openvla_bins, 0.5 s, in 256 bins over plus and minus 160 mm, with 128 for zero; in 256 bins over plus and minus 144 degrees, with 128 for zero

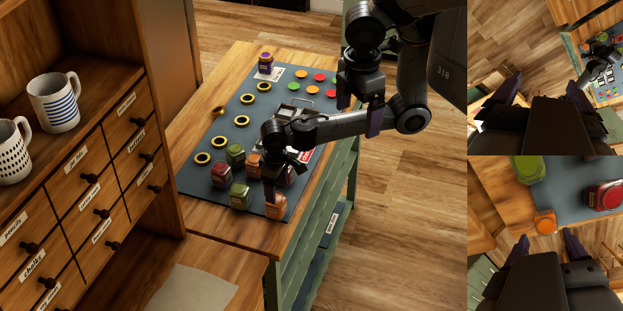R 125 100 1677, 8 74 67, 48 -62 62, 70. L 252 -79 1171, 8 73 67, -41 -59 69, 94. Base. Camera 1333, -8 -74 -67

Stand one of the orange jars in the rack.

128 128 128 128 128 128 190 128 128 128 128 128 128 255 126 122 129
